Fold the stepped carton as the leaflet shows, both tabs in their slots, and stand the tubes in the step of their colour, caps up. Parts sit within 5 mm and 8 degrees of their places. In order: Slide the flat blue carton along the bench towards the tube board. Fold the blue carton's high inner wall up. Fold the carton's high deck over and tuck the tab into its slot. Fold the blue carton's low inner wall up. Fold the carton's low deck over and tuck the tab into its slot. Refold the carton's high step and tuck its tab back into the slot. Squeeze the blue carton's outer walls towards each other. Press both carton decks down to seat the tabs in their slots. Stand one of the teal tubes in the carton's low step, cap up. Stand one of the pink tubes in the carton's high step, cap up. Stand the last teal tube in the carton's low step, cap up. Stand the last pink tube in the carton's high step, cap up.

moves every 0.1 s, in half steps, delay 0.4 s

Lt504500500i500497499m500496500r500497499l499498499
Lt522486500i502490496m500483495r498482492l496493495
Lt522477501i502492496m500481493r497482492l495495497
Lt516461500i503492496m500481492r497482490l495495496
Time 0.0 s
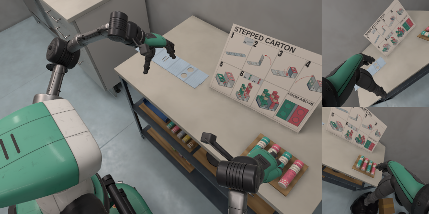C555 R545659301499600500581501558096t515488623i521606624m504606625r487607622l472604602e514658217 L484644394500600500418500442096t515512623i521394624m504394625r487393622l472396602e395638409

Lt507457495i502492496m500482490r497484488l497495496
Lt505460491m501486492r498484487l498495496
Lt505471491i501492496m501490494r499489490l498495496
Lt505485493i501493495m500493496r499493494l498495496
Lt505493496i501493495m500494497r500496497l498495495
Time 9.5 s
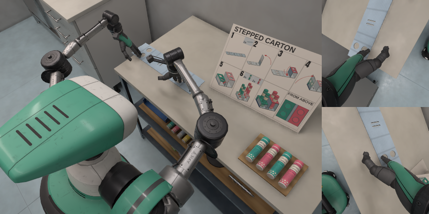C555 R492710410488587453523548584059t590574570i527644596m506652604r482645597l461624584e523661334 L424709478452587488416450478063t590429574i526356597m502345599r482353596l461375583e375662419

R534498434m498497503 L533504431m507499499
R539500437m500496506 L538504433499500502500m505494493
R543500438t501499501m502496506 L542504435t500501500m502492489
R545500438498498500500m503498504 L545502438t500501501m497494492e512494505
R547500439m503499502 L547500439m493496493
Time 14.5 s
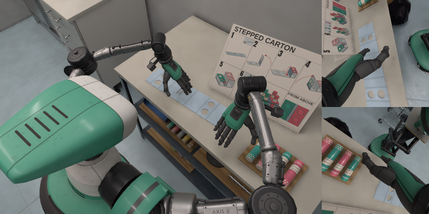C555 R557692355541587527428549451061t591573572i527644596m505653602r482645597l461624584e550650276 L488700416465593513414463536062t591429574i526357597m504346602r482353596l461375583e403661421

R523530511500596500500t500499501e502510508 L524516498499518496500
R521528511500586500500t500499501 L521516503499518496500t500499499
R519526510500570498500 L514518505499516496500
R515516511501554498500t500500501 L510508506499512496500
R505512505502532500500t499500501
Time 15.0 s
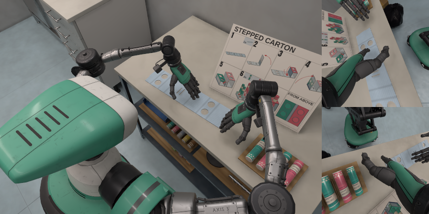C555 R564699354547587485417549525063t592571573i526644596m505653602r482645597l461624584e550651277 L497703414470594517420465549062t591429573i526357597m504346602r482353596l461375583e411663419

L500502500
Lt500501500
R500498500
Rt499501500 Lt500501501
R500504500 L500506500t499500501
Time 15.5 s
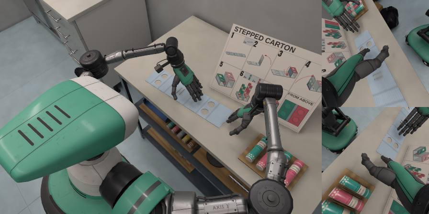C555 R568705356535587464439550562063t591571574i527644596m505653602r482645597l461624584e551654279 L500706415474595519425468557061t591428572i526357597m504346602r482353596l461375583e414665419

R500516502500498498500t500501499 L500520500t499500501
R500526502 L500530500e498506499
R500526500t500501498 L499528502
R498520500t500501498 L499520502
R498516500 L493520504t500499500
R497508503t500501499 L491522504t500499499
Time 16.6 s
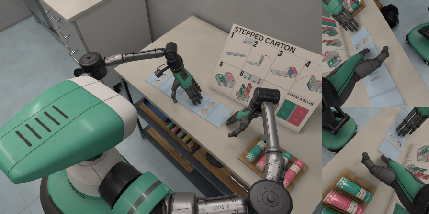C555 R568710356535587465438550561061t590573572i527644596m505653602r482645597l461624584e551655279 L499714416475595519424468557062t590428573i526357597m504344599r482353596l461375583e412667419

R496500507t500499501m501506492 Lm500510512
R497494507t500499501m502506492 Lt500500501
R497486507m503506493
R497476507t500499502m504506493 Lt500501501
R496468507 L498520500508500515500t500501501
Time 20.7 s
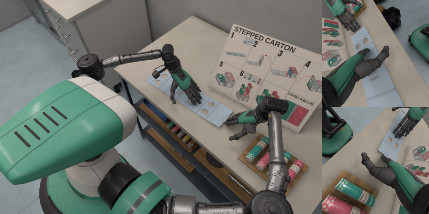C555 R568714356527593474435537566063t592571573i527644596m504654602r482645597l461624584e551659275 L499716417480597517423474558064t591429573i526357596m504343597r482353596l461375583e409669419

R497494507504498507500m500505494 Lm500513514
R499488504507498511500m501509489 Lt500501501m499515516
R499484504509500510500t499499501m501510487 Lt500501501m498515516
R497482505510500508500m502511487e500492492 Lt500501501
R494478510508498508500t499500500m502511486 Lm497515515
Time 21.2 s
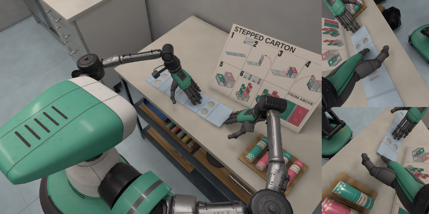C555 R566713357525594476434535567061t591571575i527644596m504650606r482645597l461624584e551659275 L499716417480597517423474558064t591428573i526357596m505343597r482353596l461375583e409669419

R489474513t499501499m502511484 Lt499500501m498515515
R489474513t499502499m501506491
R491474513t499502497m500502496
R493476512t500502497m499502496
R491476513t500502497 Lt500499499m499515515
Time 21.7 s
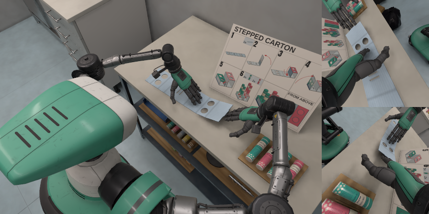C555 R566709357518597482432525568066t589570576i527644596m505658596r482645597l461624584e551658273 L499715416480597517423474558064t591430574i526357596m504344599r482353596l461375583e409669419

R491476513t500502497m498504494
R492484510t501501497m498505492 Lt500499498m500515515
Rm498505492 Lt500499498
Rm498502497 Lt500499498
Rm499498503 Lm500514515
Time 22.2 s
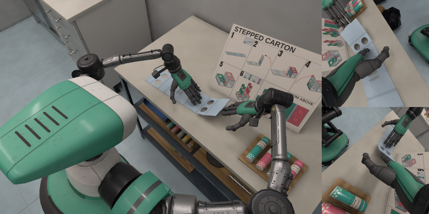C555 R563702360518597482431525568063t589573572i527644596m505658596r482645597l461624584e551657275 L499716417481597517423474558064t590429574i526357596m504344598r482353596l461375583e409669419

Rt501499501m500494509 Lt500499499
Rm502490513
Rm503488514 Lm499515515
Rt501498501m504491509 Lt500501500
Rm503496503 Lt501501501
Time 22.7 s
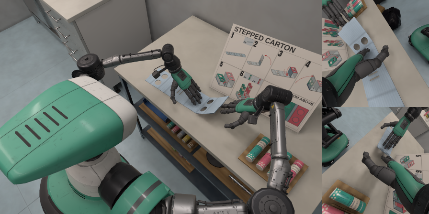C555 R562701361518597482431525568063t590574570i527644596m503660594r482645597l461624584e551656276 L499716417480597517423474558062t590427572i526357596m505344598r482353596l461375583e409669419

Rt501499502m500504496r500501500 Lt500501501
Rm497508492r500500501 Lt500501501
Rt500499501m495514484r500500501 Lt500501501m498514514
Rt501498502m493513484r500499501 Lt500501501m498513514
Rm493511485r500498501 Lt500500501
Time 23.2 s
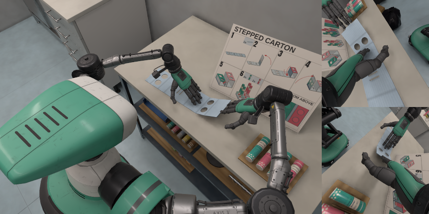C555 R562701361518597482431525568058t591572571i527644596m507645610r482645597l461624584e551656276 L499716417480597517423474558062t591428572i526357596m505344598r482353596l461375583e409669419

Rt500500502m495505492r500502497 Lt500500501m499512513
Rt500500501m500504492r500505494
R504502501t499500501m505504493r500504495 Lm500513514
R511512493502502501500t499500500m509504493r500501498 Lm500514515
R521526485m512504493r500499501
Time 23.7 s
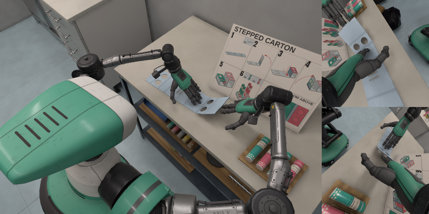C555 R562701361518597482431525568067t593570574i527644596m500659595r482643600l461624584e551656275 L499716417480597517423474558064t591429573i526357596m504343598r482353596l461375583e409669419

R529546477503500503500t498501500m510503494r500498502 Lt500500499m499515515
R531560474m504501497r500498502 L496520501
R516566488503500503500m495496506 L501508498m499515515
R497562505503500503500t499501500m487488516 L505496495t500499499m499513514
R489542515t499501499m492491513 L511488493m500511512
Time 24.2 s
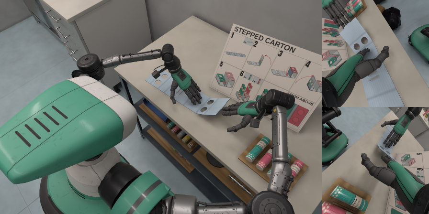C555 R564704359517597483432524569068t591570575i527644596m510662591r482647595l461624584e551657274 L499716417480597517423474558064t591429574i526357596m505343597r482353596l461375583e409669419

R491520513m498496506 L512482491m500509510
R494504508t500501498m502500500 L508474492
R495502503t500502498m503501498 L506468492m500501502
Rt500502498m504502496 L522468478t500501500m500494494
R498502500t500501498 L540474462m500493492e541480484
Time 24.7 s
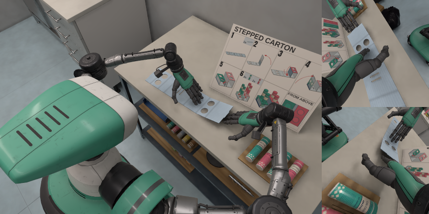C555 R566717358515598485431521569062t589572575i527644596m502652603r482645597l461624584e551662272 L501713415477596518424471558059t591428572i526357596m504350605r482353596l461375583e412668419

Rt501500498m500500499 L537496465t500501501
Rm498499502 L518518481t499500501
R498502500 L505532495t499500501
R497500503 L505530497
R495500503t501499501m498499502 L503526497
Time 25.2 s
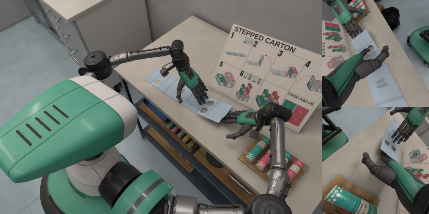C555 R565718359515598485431521569061t589574572i527644596m507655599r482645597l461624584e551662272 L507706410474595520424468557061t591428572i526357596m504348604r482353596l461375583e419664417

R495500503m498498502 L501524498
R495500505m498499502 L496530501t500499500m500499500
R494498508t501499501m499500500 L493536504t500499499
R492494510t501499501m500502497 L493532504m500502502
R489488513t501499501m501506492 Lt501500499m500506507
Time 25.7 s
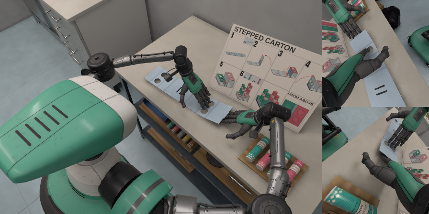C555 R564718359515598485431521569061t590573571i527644596m504653603r482645597l461624584e551662273 L508712408475595519424468557062t589428573i526357596m504346602r482353596l461375583e422666416

R485480516498500499500t501499501i501505493m502506492r500503498 Lt501500498m499508509
R482470519495498495500t501499501m502506492r501504496 Lm499513514
R480456521487498489500t500499501i501505493m503506492r502504496 L498518500m499515515
R477444524481500482500t500499501i501505493m500505492r501500500
R472440529476500477500t499499501i502504493m499501498r500498502 Lt500500501m499512513
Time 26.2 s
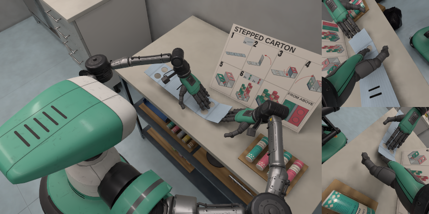C555 R562716360515598485431521570062t592571573i527644596m504652604r482643599l461624584e551662273 L508715409478596518423472557063t590427572i526357596m505342597r482353596l461375583e419669416

R469444534476500477500t499500501i502504493m498500500r499500500e491454564 Lm499509511
R469458532479500482500t498500501m498501498 Lt500501501m499508509
R474470529487500487500t498501501m499501498 Lt500501501m499509511
R477486524m500502497r500500499 Lt500501501m499512513
R481494523t499500501i500504492m501502497 Lt500500501m499515515
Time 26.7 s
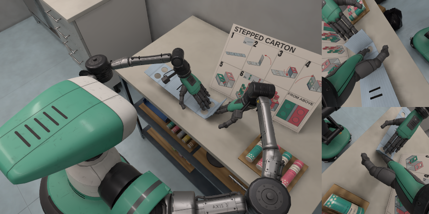C555 R557704365528592472435540565066t592570574i527647592m505655600r483644599l461624584e550656282 L508715408479596517423473558061t590427571i526357596m504345600r482353596l461375583e419669417

R482502521t499500501i499504492r500501499 Lt500500501m499510511
R485506516t499500500i498504493m501506492r499503496 Lm500510511
R492506510t500501499i498504493m501506492 Lm500511511
Rt500502498i499500500r500501498 Lm500511511
Rt500502497i500496505m501505492
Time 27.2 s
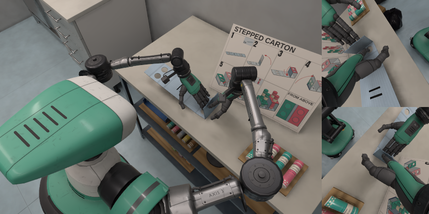C555 R551699371536586464439551561065t589571576i528649590m504653602r483644599l461624584e548650292 L508715409480596517423473558062t590428573i526357596m504345600r482353596l461375583e418669417

Rt501502497i501495507m500505492r500502497 Lm500513513
Rt501501497m499505492 Lm500515514
R504500499t501501497m499505492 Lt500500499m500514514
R511498493t501500498m498505492 Lm500513513
R518498488m499505492 Lm500510511
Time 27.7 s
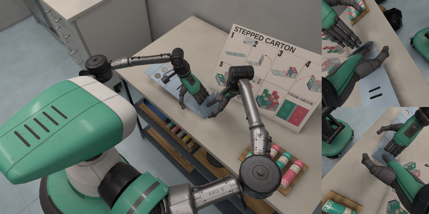C555 R549700372536586464439550561064t589573573i526647593m505657598r483644599l461624584e548650294 L508715409479596517423473558062t590428573i526357596m504345599r482353596l461375583e419669417

R526500479m499504493 Lm500509510
R529504477t500499502m499502497 L498514500t500499500m500508510
R529508477t501499501m500498502 L503502495
R527510477t501499502m501496507 L510492491t500499500m499511512
R529510477t501498501m502490513 L514488489t501501500m499510511
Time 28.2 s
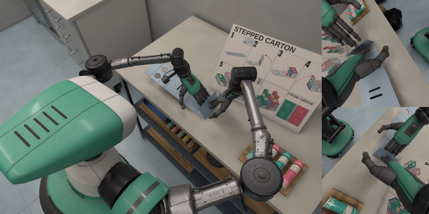C555 R551699370536587465439550561064t591573570i527643597m504661591r482644599l461624584e548650292 L508715409479596517423473558062t590428572i526357596m504345599r482353596l461375583e419669416

R524508480t501498501m502486516 L512482489m499505505
Rt501498502m500494507 L506474492m500498497
R500498498m499501498 L490474509m500494492
R493488506t500500501m499505495 L461482536m501492490e467486516
R490482509t499500501 L434494561t500501501m500496496e438492525
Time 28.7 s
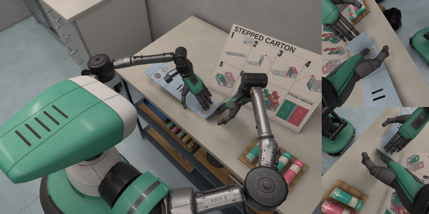C555 R559701364535587465439550561062t592571572i527643597m505654601r482644599l461624584e549651287 L510712407477595518424470557058t591428572i526357596m504352608r482353596l461375583e421668416

R488480511t499500501 L422500570m500499500e428500525
R490482509t498500502 L435498556m500502502e440502516
L464500529t500500501m500502502
Rt498500502
hold
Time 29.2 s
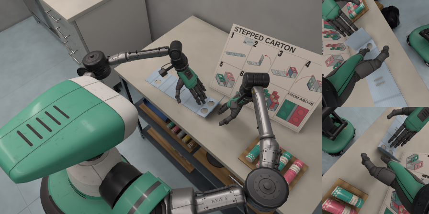C555 R558699364535587465439550561063t592570574i527643597m504653602r482644599l461624584e550651286 L502708415474595520424467557063t591429573i526357596m504344599r482353596l461375583e417665418

Rt498500501
Rt498500501
Lt500500499
R498498499t499501499 L500500500
R496498499t500502497
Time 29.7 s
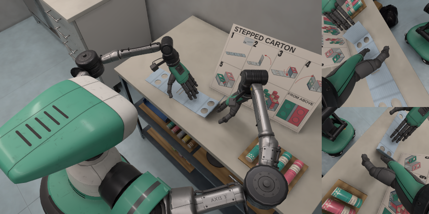C555 R558697365535587465439550561063t590570577i527643597m504653602r482644599l461624584e549650287 L495708420474595520425467557062t591429574i526357596m504347602r482353596l461375583e409665420

Rt500503496 Lt499499500
Rt500503495
Rt501503495
Rt501502496
Rt501501497
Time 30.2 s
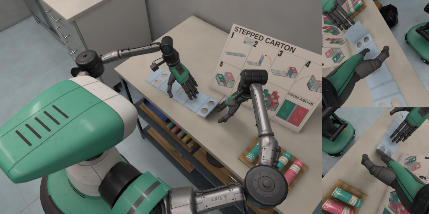C555 R557697365535587465439550561061t588572575i527643597m504653602r482644599l461624584e549650287 L495708420474594520425467557062t591429573i526357596m504347602r482353596l461375583e409665420

Rt501500499 L500506500
R500500498t501499500 L498516500
R498500500t501498502 L498520500500502500500
Rt501498502 L500518500t500500499
R497500503 L499516502
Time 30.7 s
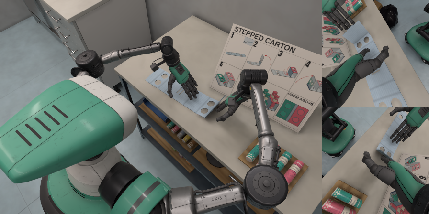C555 R557697365535587465439550561058t589575569i527643597m504653602r482644599l461624584e549650287 L495708420474595520424467557061t590428574i526357596m504347602r482353596l461375583e409665420

R495500503t501498502 L493520504
R493500506 L489526507
R491498506 L491534506m500503503
R483494516t501499502 L493532504m500507508
R472490529 L496526501m500512514
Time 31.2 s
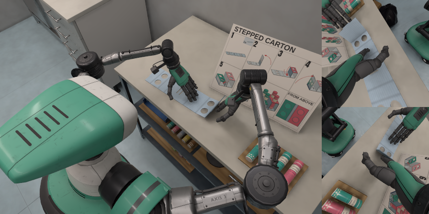C555 R557697365535587465439550561060t590573571i527643597m504653602r482644598l461624584e549650287 L495713421474595520425467557062t590428573i526357596m504346601r482353596l461375583e409667419

R468494536t500499501 Lm500511514
R467500535t501499501m500501499 L498520500i501500501m500512514
R474512529t500499501m500502497 Lm500514516
R479522524m500504494e495498522 Lm499515516
R487532515t500500499m499505493 Lm499515516
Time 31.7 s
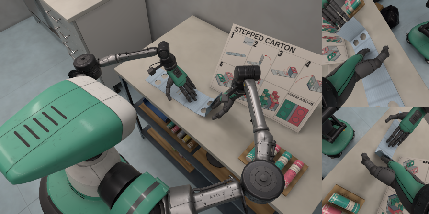C555 R551696369536586465439550561062t592571574i527643597m504653603r482644598l461624584e548650291 L494716421479596518423473558064t590428573i526357596m504342595r482353596l461375583e406669420

R492534510t499501500m499505493
R496540507t499501500m498504495 Lm499515516
R497544507t499501499m499502498
R499540504m499498504 Lm500515516
R501528504t500501499m500495508
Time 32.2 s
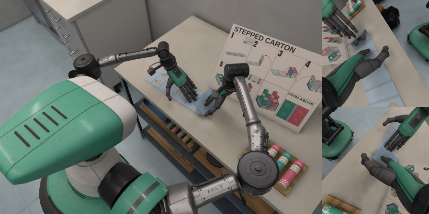C555 R546700375536587465439550561064t592570574i527644597m505654600r482645598l461624584e547649296 L494715421480597517423474558063t590428573i527357597m504343598r482353596l461375583e405670420

R502514501t499501500m501493509 Lm501515516
R502508501t499501500m501492509
R504498501t500500499m502500500
R506488499t500500499m502506492 Lm502515516
R509472496m503506493
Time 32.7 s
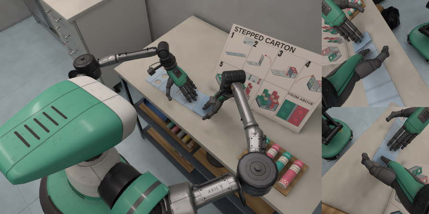C555 R545708376535587465439549562062t591572573i527644597m504653603r482645598l461624584e547653297 L494715421480597517423474558063t590428573i527357597m504344598r482353596l461375583e405670420

R511460493m502506492 Lm501515516
R516456488m501505492
R522460480m499505492 Lm499514515
R533472474m498505492
R538484470m497505492 Lm498514515
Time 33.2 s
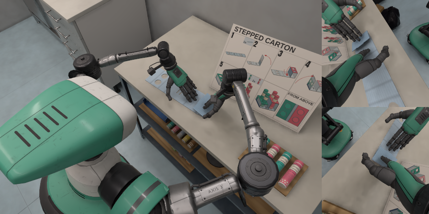C555 R546704375535587465439550562063t590572572i527644597m506656599r482645598l461624584e547652296 L494715421480597517423474558063t590428573i527357597m505343598r482353596l461375583e405670420

R529494477m499498503
Rm500494509
Rm501493510
Rm500495507
Lm500514515
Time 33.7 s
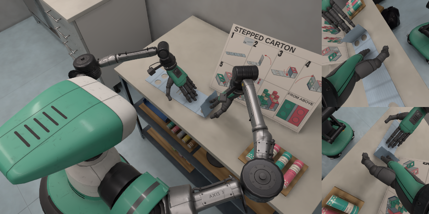C555 R552697369535587465439550562066t590572572i527644597m504663589r482645598l461624584e548649292 L494715421480597517423474558063t590428573i527357597m504343598r482353596l461375583e405670420

Rm500498502
Rm501500500 Lm501514515
R505504503m500500499
R505504505
Lm501514515
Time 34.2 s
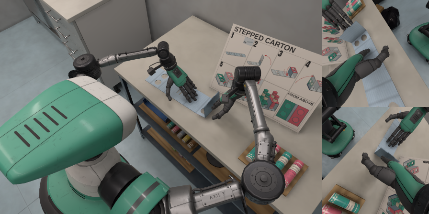C555 R553696368536587465439550561062t590572572i527644597m504654602r482645598l461624584e548649290 L494715421480597517423474558063t590428573i527357597m504343598r482353596l461375583e405670420

hold
hold
R509524496505500505500
R514548490511500510500 Lm500514515
R517562486511500514500
R516562488514500515500 Lm499514515
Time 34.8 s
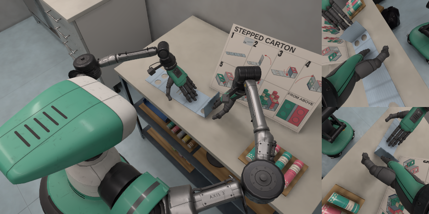C555 R553697369536587465439550561062t590572572i527644597m504653601r482645598l461624584e548650291 L494715421480597517423474558063t590428573i527357597m505343598r482353596l461375583e405670420

R511566493519500518500
R506566499524500521500
R502548501516500515500
R499528504508500506500
R492512510m500500501
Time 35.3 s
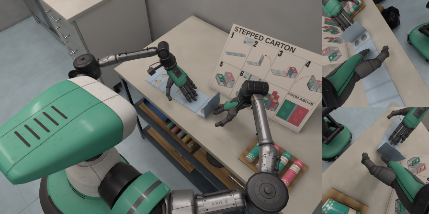C555 R556709366527592473435538566062t590572572i527644597m504653601r482645598l461624584e550656285 L494715421480597517423474558063t590428573i527357597m504343598r482353596l461375583e405670420

R491508513m500499502
R491504513m501497504
R494502510m501496505 Lm501514515
R494502508m501495505
R494500508m501498501
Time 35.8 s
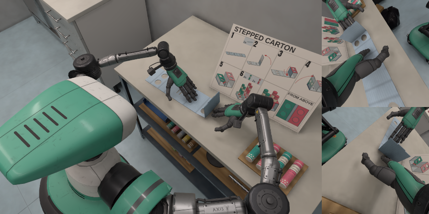C555 R554717367518597483432525569062t590572572i527644597m504655600r482645598l461624584e551662279 L494715421480597517423474558063t590428573i527357597m504343598r482353596l461375583e405670420

R494498508498500500500m501503496e500490508 Lm501514515
R492496510499500502500i501504495m501504494 Lm502514515
R491494513501498504500i501505493m501507492
R489492513503498503500i501505493m501507491 Lm501514515
R487490513i501505493m500507492 Lm500514515
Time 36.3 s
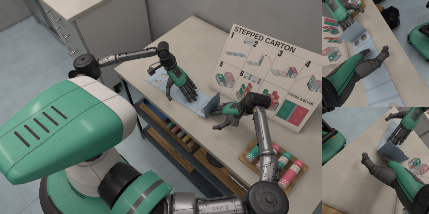C555 R553717369518597483432524569060t590572572i527644597m504651605r482645598l461624584e551661281 L494715421480597517423474558063t590428573i527357597m504343598r482353596l461375583e405670420

R483486516500500502500i501504493m499504495 Lm499514515
R482482521i500504493m499500500
R482480521i500504493m499496505 Lm499514515
R482480521m499492509 Lm499514515
R484482518m500495506
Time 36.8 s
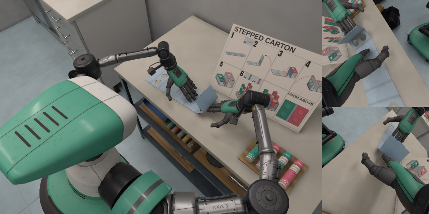C555 R550715371515598485431521569066t590572572i527649590m505658597r482645598l461624584e551660281 L494715421480597517423474558063t590428573i527357597m505343598r482353596l461375583e405670420

R486486518i500504493m501499501 Lm498514515
R491492513500500500500m501502497 L496520501m499513514
R504494499494500493500 L501508498
R519494485487500487500 L507496494
R529496475479500480500i501502496 L512488491m500513514
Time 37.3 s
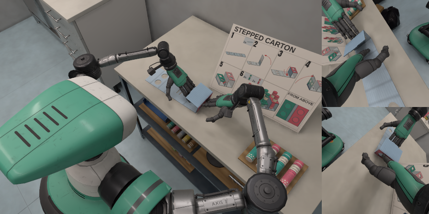C555 R546710375515598485431522569063t590572572i527649590m504651605r482645598l461624584e550659285 L494715421480597517423474558063t590428573i527357597m504343598r482353596l461375583e405670420

R532498472474500477500i501501498m500501500 L512482491m501511511
R522488480476500477500i501501499 L509476494m502505505
R510482491479502480500i500500501 L501470498m502498497e514476499
R502484500i499497505 L485472514m501493492e495478503
R500494498495500495500i499495507 L463482534m500493493
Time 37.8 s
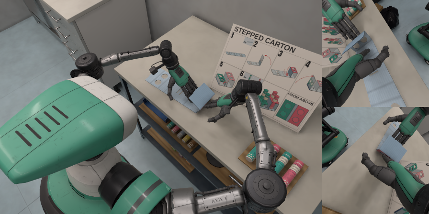C555 R550709372525593475434535566064t590572572i527650589m505653602r482645597l461624584e550656287 L496713420477596518424471558060t590428573i527357597m504350606r482353596l461375583e408669420

L444492550m499496496
Ri500497504 L434496559
Ri500498502 L431502564
L432506561
L444508550e457498502
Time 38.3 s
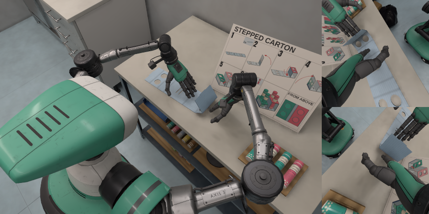C555 R552706370536586464439550561063t590572572i527646594m504654602r482645597l461624584e549653291 L492707423474595520425468557062t590428573i527357597m505346602r482353596l461375583e408665420

L459506536
L480504519
hold
hold
L500500500
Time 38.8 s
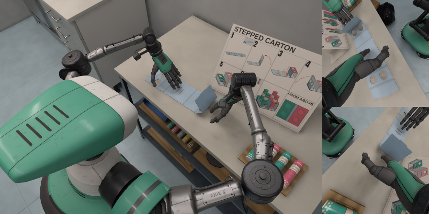C555 R552706370536586464439550561061t590572572i527643597m504654602r482646597l461624584e549653291 L476708438474595520425468558062t590428573i527357597m505346602r482353596l461375583e394665421

R500500500
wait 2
R498500499
hold
R498498499
hold
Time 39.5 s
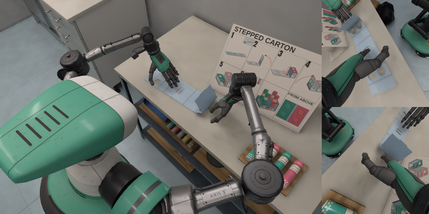C555 R552706370536586464439550561061t590572572i527643597m504654602r482646597l461624584e549652291 L474708439474595520425467557062t590428573i527357597m505346602r482353596l461375583e392665421

hold
hold
R497500503 L496508501
R493500506 L494516501
R490500509 L494518501
R491500506 L496516501
